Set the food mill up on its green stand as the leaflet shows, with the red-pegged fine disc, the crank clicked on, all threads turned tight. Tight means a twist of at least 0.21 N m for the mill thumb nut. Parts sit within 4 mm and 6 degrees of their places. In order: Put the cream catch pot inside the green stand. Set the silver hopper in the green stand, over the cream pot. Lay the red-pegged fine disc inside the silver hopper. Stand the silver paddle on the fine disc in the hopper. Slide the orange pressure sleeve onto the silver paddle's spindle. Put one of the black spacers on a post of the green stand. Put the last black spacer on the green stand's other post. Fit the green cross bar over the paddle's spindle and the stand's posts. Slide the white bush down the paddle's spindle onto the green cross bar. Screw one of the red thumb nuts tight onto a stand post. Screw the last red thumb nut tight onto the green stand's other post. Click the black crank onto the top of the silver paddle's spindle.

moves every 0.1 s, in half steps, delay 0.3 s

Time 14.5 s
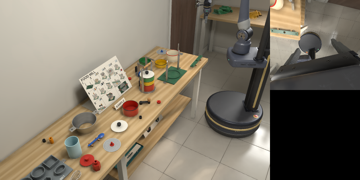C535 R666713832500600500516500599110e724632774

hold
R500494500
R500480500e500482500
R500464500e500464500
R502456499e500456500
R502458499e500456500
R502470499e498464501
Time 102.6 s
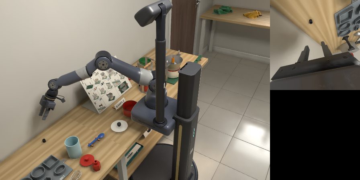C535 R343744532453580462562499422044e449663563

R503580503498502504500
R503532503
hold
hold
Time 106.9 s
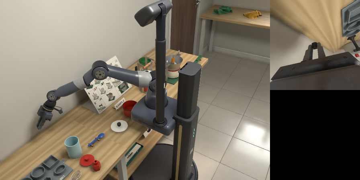C535 R335759526448577462559500419019e442678559

B492475500
B489467499
B487460499
B485454499
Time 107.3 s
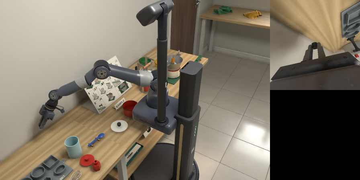C535 R339759529448577462559500419019e445677561

B483449500
B482444500
B480438499
B479436499
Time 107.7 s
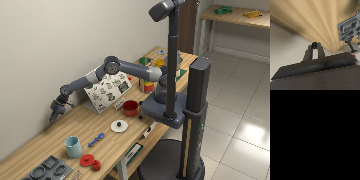C535 R352759539448577462558500419019e459677572

B479436499
R501498499 B479436499
B479433499
B480436499
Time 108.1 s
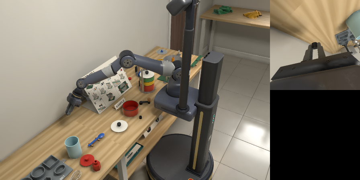C535 R377759559448577462558499419019e482677589

B480439499
B481444499
B483447500
B485453500
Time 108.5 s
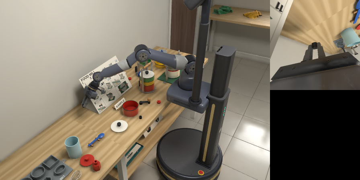C535 R401759577448577462558499418019e506678607

B487460499
B489467499
B492475500
B494482500
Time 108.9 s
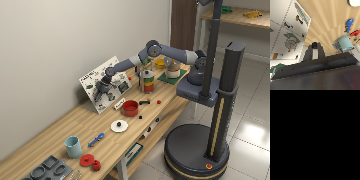C535 R420759591448577463558500418019e526678622

B497490500
hold
hold
hold
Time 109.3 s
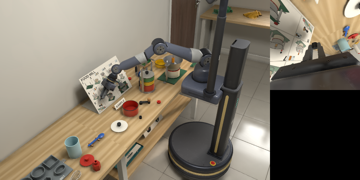C535 R428759597448577463558500418019e536678629

hold
hold
R508464500500488500500
R521434502500474500500
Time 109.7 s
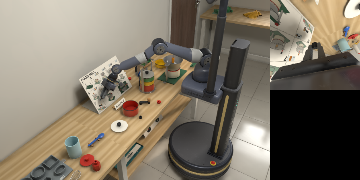C535 R429759598448577463558500418019e536678630

R558436517500468500500
R597460532500466500500
R616472541500466500500
R621480540499466499500
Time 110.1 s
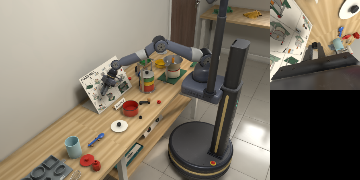C535 R432750598453577457567500426019e538674631

R621484540500466497500
R619484541501466499500
R623482543500466500500
R620482543499466499500
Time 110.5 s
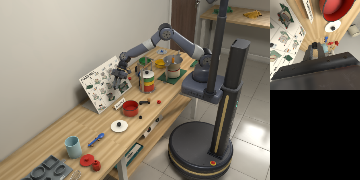C535 R453745606463576447582500443019e548656639

R620482546500464497500
R619482550501464499500
R616482556501464499500
R610482561500462497500
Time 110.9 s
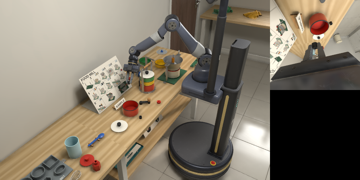C535 R481741616479576439595500468019e559643645

R608482568500460497500
R604482575501458499500
R600480582501458499500
R595478586501456499500
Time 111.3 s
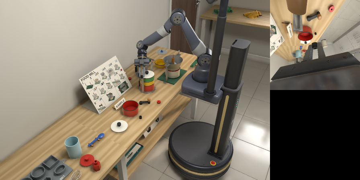C535 R505737628496577436600500495019e569636651

R589480592501456499500
R585480596500454497500
R582480601500454497500
R578478605501454499500
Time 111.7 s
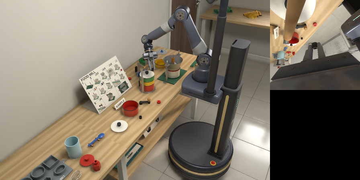C535 R526732646516577438597501526019e577632657

R575478605501454499500
R573480607501454499500
R571482604501456499500
R568488601501458499500
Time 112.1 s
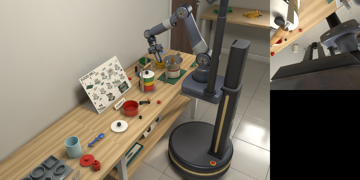C535 R543727668536577447583501556019e581631663

R546516569501470499500
R523542533501486499500
R508536512501494499500
R503512503
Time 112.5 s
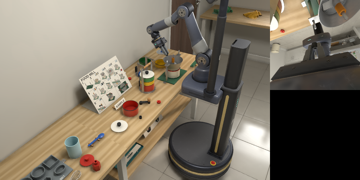C535 R557725689550577460562501579019e584631669

hold
hold
R497518500501500501500
R494536500
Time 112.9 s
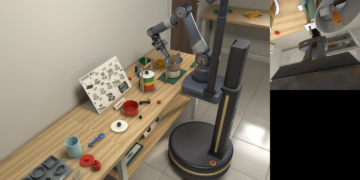C535 R559730691552577462558500581019e582634672

R496536498
R499522499
R500518500
R500518500
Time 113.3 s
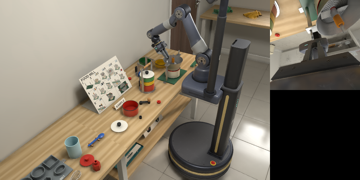C535 R558735691552577463558500581019e580635673

R501526499
R503534500
R501534501
R501532501
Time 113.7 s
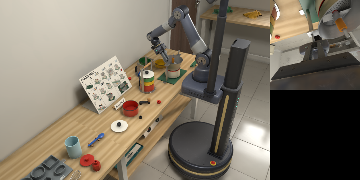C535 R557740691552577463558500581019e578637674

R503524500
R503516500
R503508500
hold
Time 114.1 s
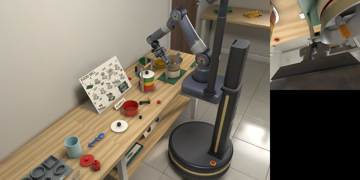C535 R558748691552577463558500581019e574640677

hold
hold
R503498500500500500518
hold
hold
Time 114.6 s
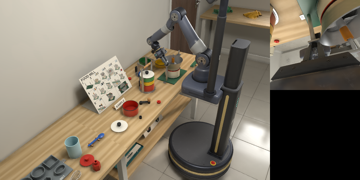C535 R558749691552577463558500581019e573641677

R500500500
hold
hold
R503480500
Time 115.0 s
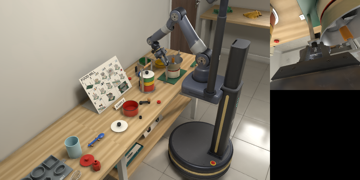C535 R558749691552577463558500581037e574641677

R503444500
R497422489501500501508
R488416470504500504500
R475438444506500506500
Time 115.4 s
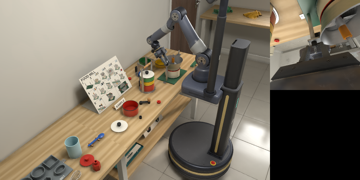C535 R558746691552577463558500581037e574641677

R460472417507502510500
R449496400510502513500
R446502397510502513500
R443502394508502514500
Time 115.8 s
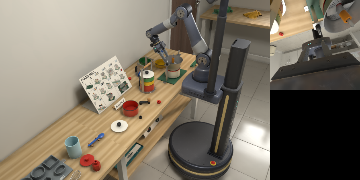C535 R553731682549580466558499581045e581632668

R445502395508502514500
R446502394509502516500
R445504395509502516500
R443502394509502516500
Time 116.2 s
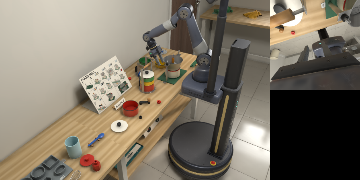C535 R541731660540587472559499581045e582629656

R442502395508502514500
R445502398508504514500
R443502397509504516500
R445500398509502516500
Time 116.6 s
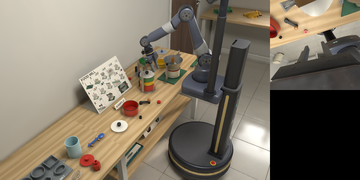C535 R530732639531592478560499580045e581628645

R443500397510502513500
R443502397510502513500
R443502397509502516500
R443508397509502516500
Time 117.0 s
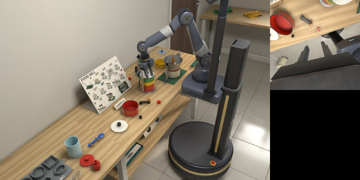C535 R516732613520597485561499579045e577630635

R446520402508502514500
R451546414510502513500
R461574430508500512500
R472596453505500509500
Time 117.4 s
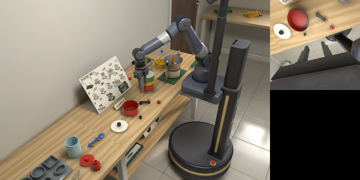C535 R504734590510599493563499578045e571636623

R484610477504500507500
R494616494
R500618500501500504500
R500604503
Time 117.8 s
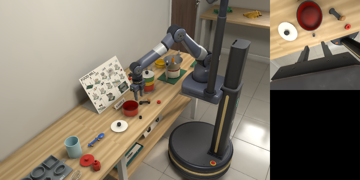C535 R496751576503600499563499578045e561648611

R500582503500500503500
R500552503
R501520501
hold
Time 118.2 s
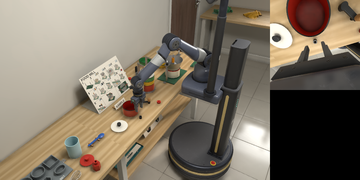C535 R495773576501600500563499578045e554659606

hold
hold
R510524493
R516550485
R512554489
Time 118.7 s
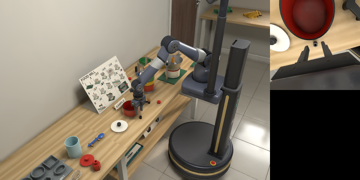C535 R495780576500600500563500578045e551663605

R503542497
R501522501
hold
hold
